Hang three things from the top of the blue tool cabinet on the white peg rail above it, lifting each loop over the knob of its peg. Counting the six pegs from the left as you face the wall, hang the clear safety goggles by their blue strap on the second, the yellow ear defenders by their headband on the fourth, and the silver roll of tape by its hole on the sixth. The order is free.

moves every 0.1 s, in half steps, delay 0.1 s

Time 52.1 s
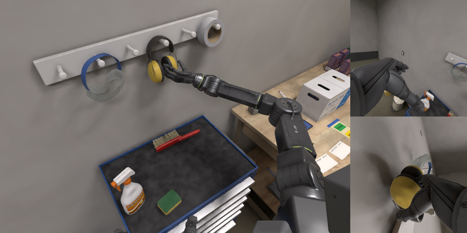C545 R493627456448456573418503443075t513500605i518592603m503584605r489579602l477579590e596643394 L492579274482559579598502521081t513510603i518411604m503410605r489410602l476412586e520580173

R502498496i500494502
Ri500493502m500506499
R503500492i500493502
R508504485501500499500i500495502
R517506474i500496502
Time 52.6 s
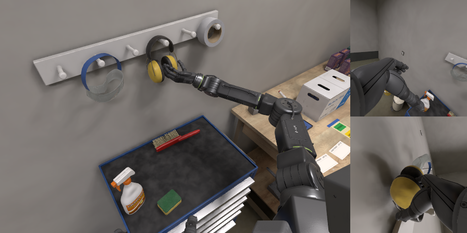C545 R493627456448456574418502443072t513500605i517587605m503583606r489579602l477579590e597643394 L491579274482559579598502521081t513510603i518411604m503410605r489410602l476412586e520580173

R528506459
R537504442i500494502
R546502429m500507498
R552502418
R556506412i501500500m500499500
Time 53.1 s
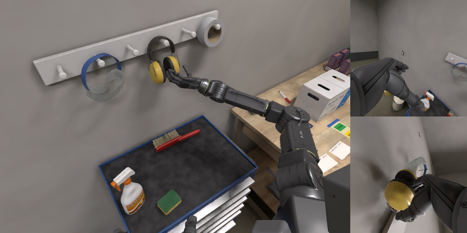C545 R499629447448457574417503444073t513500605i517583606m503588604r489579602l477579590e604650390 L491579274482559579598502521081t513510603i518411604m503410605r489410602l476412586e520580173

R557514411i500501499m500493501
R556522412m500491501
R552526418i500499499m500492501
R545526427i500502499
R537522440i500499498m500497500
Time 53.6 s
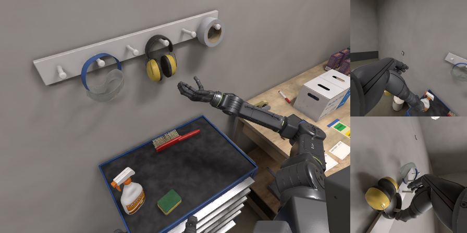C545 R510633429448456574417503444066t513500605i517579607m503580605r489579602l477579590e617661380 L492579274482559579598502521081t513510603i518411604m503410605r489410602l476412586e520580174

R528516456i500501498
R519510470
R511504482i500500499
hold
hold
